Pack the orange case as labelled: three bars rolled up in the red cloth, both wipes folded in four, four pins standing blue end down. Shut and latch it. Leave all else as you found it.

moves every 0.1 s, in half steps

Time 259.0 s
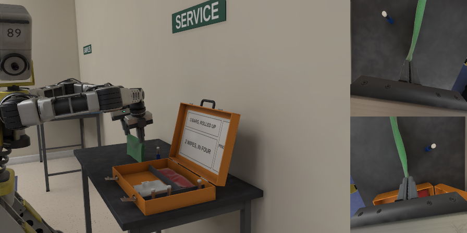C509 R458582601505598521589487543002e442525519 L437582646520598490411513457002e358524676

R493504498 L492506496502500499500
R487508493502500496500 L485510494502500496500
R481514489 L480514491502500496500
R473518485503500495500e501496479 L474518487503500495500
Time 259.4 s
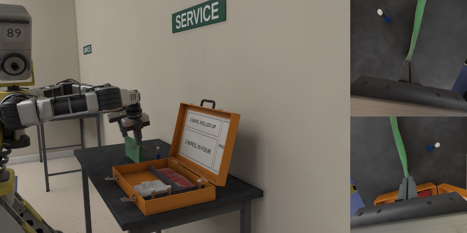C509 R455584600507597522589484543002e442525517 L433585644522597491411516457002e356525677

R468524485505500493500 L470522485503500495500
R465524484505500493500 L466524483502500493500
R466528483502500493500 L465524484504500492500
R466526483502500493500 L466526486504500492500
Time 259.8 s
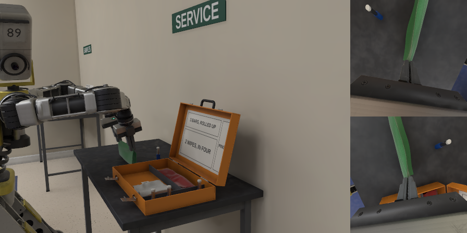C509 R448590596513596525588477542002e442525512 L426590640527596494412523458002e350526680

R468526485504500492500 L468526485504500492500
R470528485504500492500 L469526484502500493500
R469528486504500492500 L469526486503500495500
R470526485502500493500 L469526486503500495500
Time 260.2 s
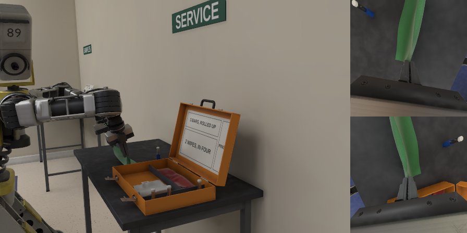C509 R441596593518594528586471542002e443527509 L419596637532595497413528459002e346529682

R470524485503500495500 L472526487504500492500
R472526487503500495500 L472526487504500492500
R472526487504500492500 L472526487504500492500e488506504
R472526487504500492500 L472524487502500493500
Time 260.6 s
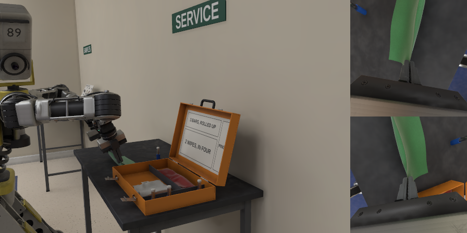C509 R434601590523592530585465541002e443529507 L413601634538593499415534459002e342531683

R472524487502500493500 L472524487503500495500
R472524487503500495500 L472524487503500495500
R474522487503500495500 L474520487503500495500
R476518486502500496500e500510503 L476518489502500496500
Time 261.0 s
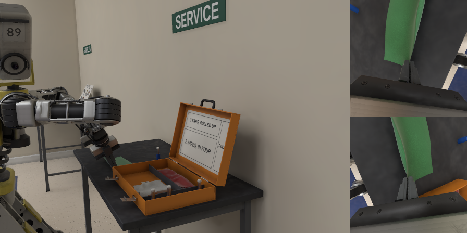C509 R429606587527591532583461540002e443533507 L407606631541591501417538460002e340534684

R476514489502500496500 L477516490502500496500
R480510491 L480512491
R484508492500500497500 L484506492500500497500
R491504495 L489504496
